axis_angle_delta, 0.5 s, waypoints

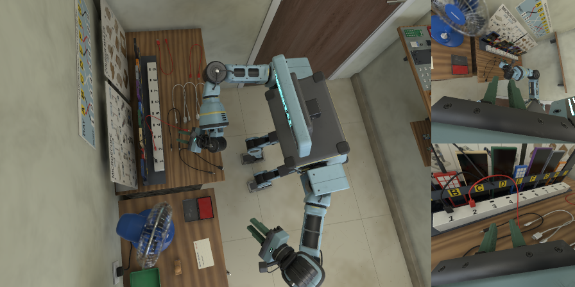R 588 -115 88, 68 -49 -54, -39 -87 29, 27. L 430 344 430, 39 -75 -53, -35 -66 67, 22. Base. Camera 669 304 1436, -17 -25 -95, -97 22 11

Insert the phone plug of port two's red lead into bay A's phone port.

right position: -1.7 -3.2 2.1; rotation: 0.26 0.91 -0.32 39.2
left position: 0.0 0.0 0.0
